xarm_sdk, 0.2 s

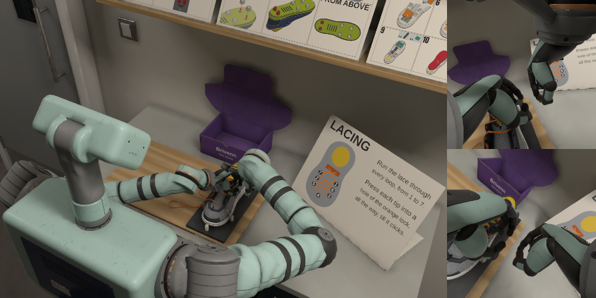R 506 -90 136, -20 15 -97, 98 -2 -20, 0, tips 14 33 90, 17 42 91, 5 37 54. L 507 -57 144, 25 -57 -79, -97 -9 -24, 4, tips 15 -28 91, 15 -51 91, 5 -36 63. Base. Camera -366 -492 1150, 66 37 -65, 49 -87 0
right.set_servo_cartesian([505.9, -89.8, 136.3, -168.2, -8.2, 87.0])
right.set_gripper_position(0)
right.move_thumb(14.5, 33.2, 90.2)
right.move_index(16.5, 42.5, 91.2)
right.move_middle(5.2, 37.4, 53.6)
left.set_servo_cartesian([507.4, -57.0, 143.7, -163.1, -34.7, -94.6])
left.set_gripper_position(38)
left.move_thumb(14.8, -27.6, 90.9)
left.move_index(15.3, -51.1, 91.4)
left.move_middle(5.1, -36.5, 62.5)
base.move(0.0, 0.0, 0.0)

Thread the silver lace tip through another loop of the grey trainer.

right.set_servo_cartesian([506.1, -89.9, 136.0, -168.2, -8.2, 86.9])
right.move_thumb(14.8, 34.7, 89.8)
right.move_index(16.8, 41.1, 90.6)
right.move_middle(5.7, 37.5, 55.0)
left.set_servo_cartesian([503.6, -38.7, 150.0, -163.1, -34.7, -94.6])
left.move_thumb(14.7, -27.7, 90.9)
left.move_index(15.4, -50.3, 91.7)
left.move_middle(5.1, -36.5, 62.6)
base.move(0.0, -0.1, 0.0)
